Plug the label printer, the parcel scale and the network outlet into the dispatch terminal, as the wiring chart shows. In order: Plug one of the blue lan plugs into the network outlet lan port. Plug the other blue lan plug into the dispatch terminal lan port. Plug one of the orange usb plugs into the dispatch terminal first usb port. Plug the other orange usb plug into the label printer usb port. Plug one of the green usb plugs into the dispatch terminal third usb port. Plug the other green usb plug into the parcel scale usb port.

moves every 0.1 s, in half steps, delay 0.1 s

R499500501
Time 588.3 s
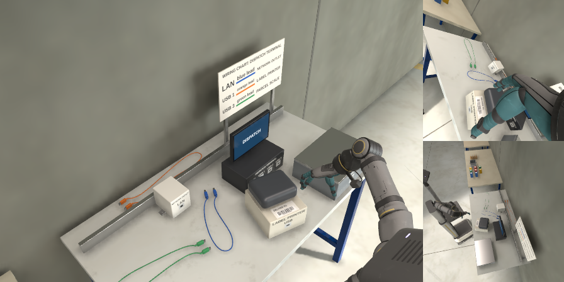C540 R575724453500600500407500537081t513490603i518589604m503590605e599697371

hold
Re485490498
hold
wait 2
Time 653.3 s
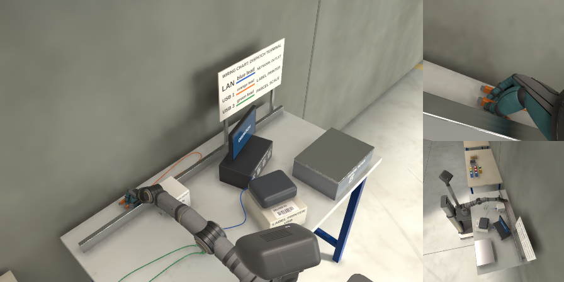C540 R398801510458591495452483586007t513530605i518549606m504551606e487759435

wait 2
Rt501510497i500493498m500496499
Rt500501500i500499500m501500500
Rt500499500i500501500m500501500
Rt500499500i500502500m500502500
Rt500498500i500502500m500502500
Rt500497500i500503500m500503500
Rt500496500m500503500
Rm500501500
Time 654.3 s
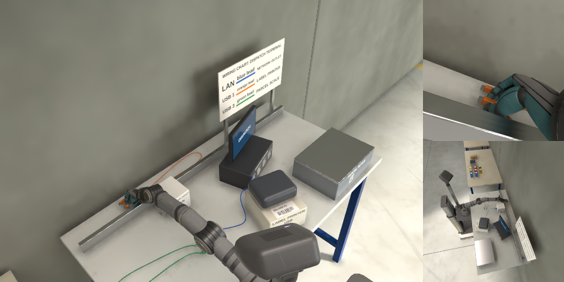C540 R398802510459591495452483586012t513529605i518552606m504554605e487759436

Rt500496500m500499500
hold
Rt500496500
Rt499495500
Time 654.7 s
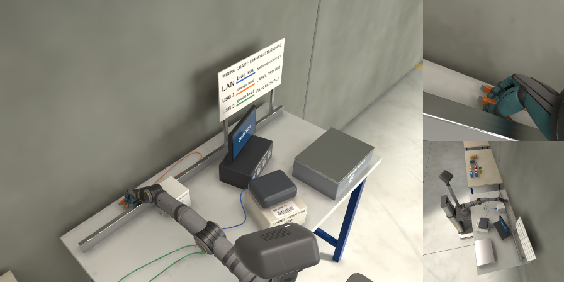C540 R398802510459591494452484586013t513528604i518553606m504554605e487759436

R500498500
hold
R499500501t499494500
R500500503501502501500
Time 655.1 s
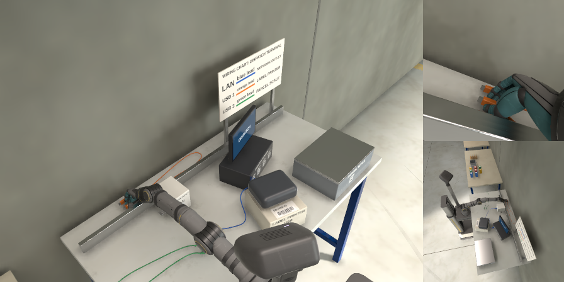C540 R398802510459591494452484586014t513527604i518553606m504554605e487760436

Rt499495500
hold
R500500500
Rt498496501
hold
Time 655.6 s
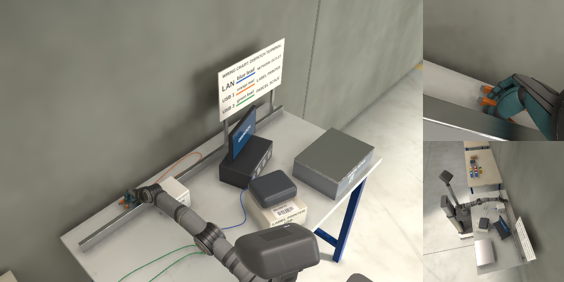C540 R398802511459591494452484586015t513526604i518553606m504554605e487762436

hold
Rt499498501i500496500m500497500
R499500499503500503500t500502501i500494500m500495500
Ri500493500m500495500
Rt500504500i500493499m500495499
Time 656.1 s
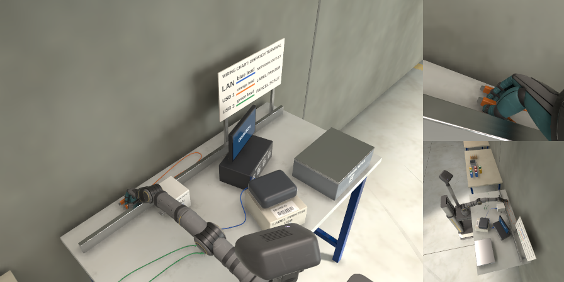C540 R398802510458591495453483586011t513527604i518549606m504550606e487761436

Rt500501500i500493500m500494500
Rt500505498i500496498m500498499
Rt501513495i499492496m500497498
Rt502521492i499488494m500495496
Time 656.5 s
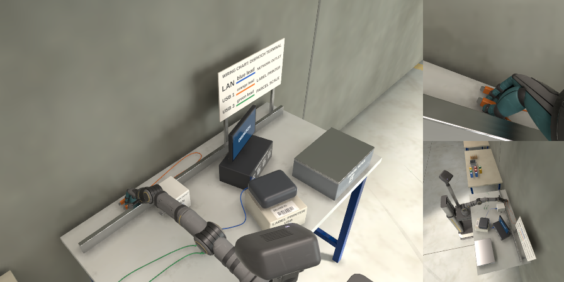C540 R398802510458591496453482586007t513527605i518546606m504548606e487760436

Rt502521492
Rt501514496i499491497m500496499
hold
Ri498491496m500496498
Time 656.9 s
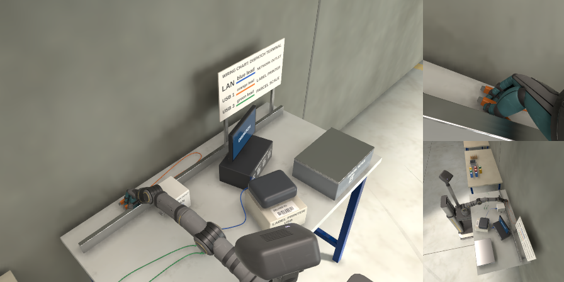C540 R398802510458591496453482586006t513529604i519546606m504548605e487760436

R501498501t502517494i498489495m500495498
R501478499t502519492i498488494m500494497
R503452497t502520492i498487494
R508416488499498501500t502514495i500491496m500496498
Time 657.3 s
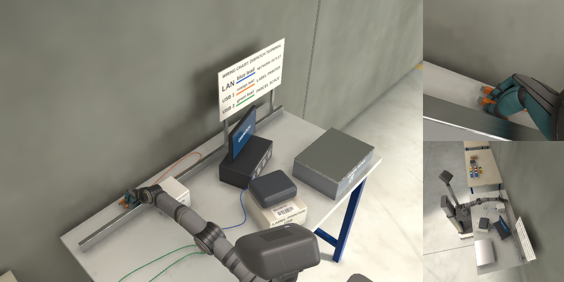C540 R398800510458591496453482586005t513529604i516546605m503547605e487759435

R514388479496498504500t501513495i501490496
R527370467488492516500
R539364456480488532500
R548372448471482545500t501516494i499489495
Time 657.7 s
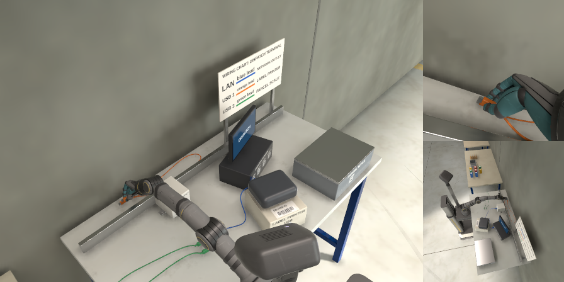C540 R400784507454589492452483586005t513529604i518546605m503548605e489752434

R549382441467478552500t501518493i499488495m501495498
R549388438465476556500t502519492i499487494
R552390436465476556500
R555386433465476559500m500494497
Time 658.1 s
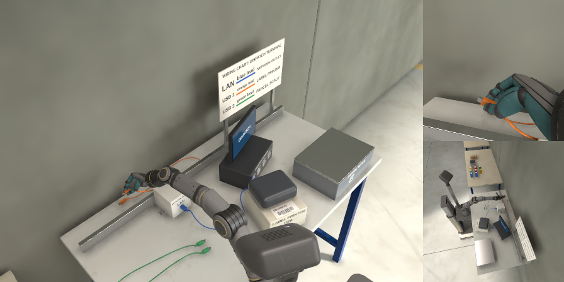C540 R406766498434570472447484583005t513529604i519545605m504548605e504735433

R558382428465476559500i497488495e587452485
R563376423463476558500e576454474
R564372419466476555500
R566370418468478551500
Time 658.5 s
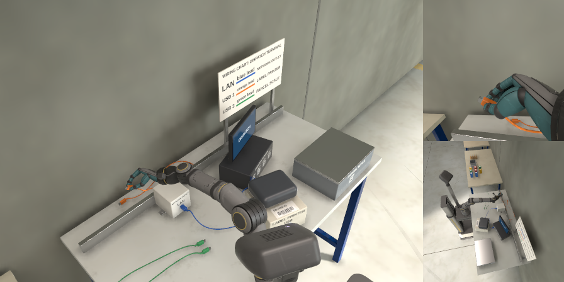C540 R415746485422541453442482580005t513529604i518546605m503548605e519727431

R566368418471480548500
R566368418473480544500
R565368416476482541500
R566368415477484537500
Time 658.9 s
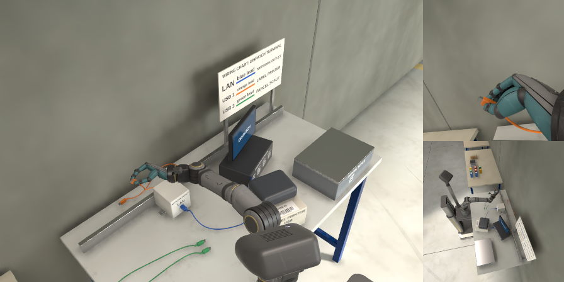C540 R425725472421513440439479577005t513529604i518546605m503548605e527719422

R566366415479486533500
R568366414482486530500
R568366414483488526500
R569368412485488525500
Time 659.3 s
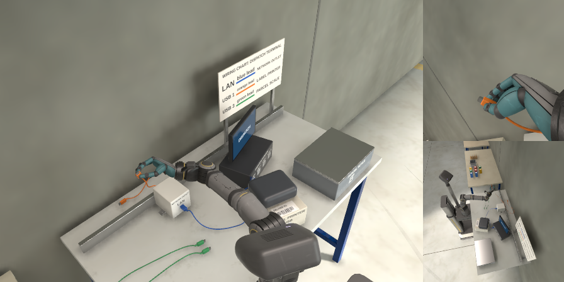C540 R435704458425492435438477575005t513529604i518546605m503548605e530714407

R572368413486490523500
R573368411488490519500
R575368410489492518500
R575370410491494517500
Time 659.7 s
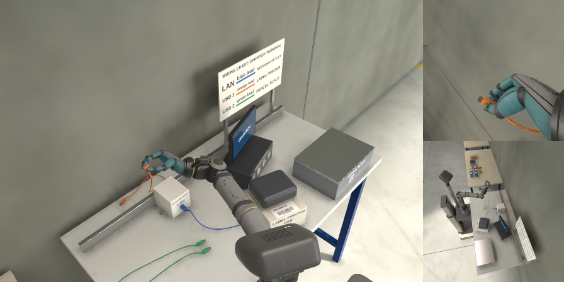C540 R447681443430479432437475573005t513529604i518546605m503548605e529713386

R576370409492494515500
R576372409494494511500e497518429
R578374410495494510500e497516440
R575382413e496514455
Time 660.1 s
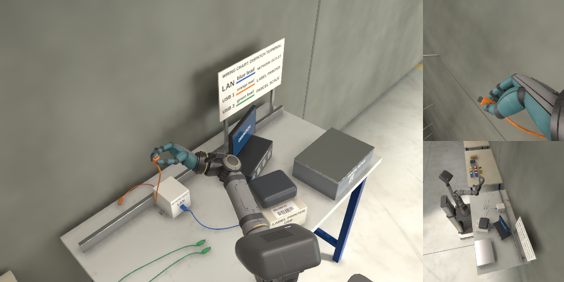C540 R459661428433472431436474572005t513529604i518546605m503548605e529716374

R569390421497498506500
R561406431
R551422443
R534448463
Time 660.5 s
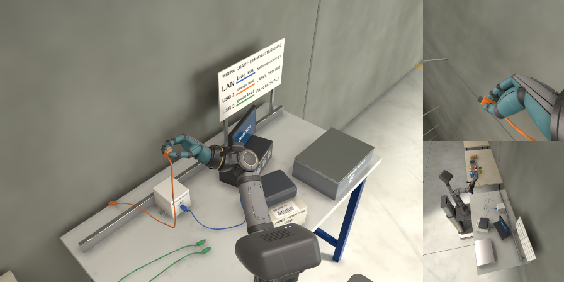C540 R469647418434470431436473572005t513529604i518546605m503548605e529717370

R519472482
R507488496
Rt502513496i499490496m501496498
hold
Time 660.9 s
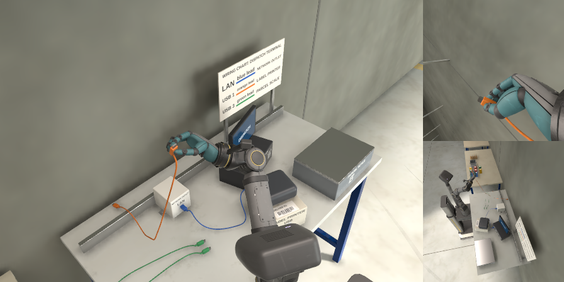C540 R472642414434469431436473572005t513529604i518546605m503548605e529717369

hold
hold
hold
R500500506
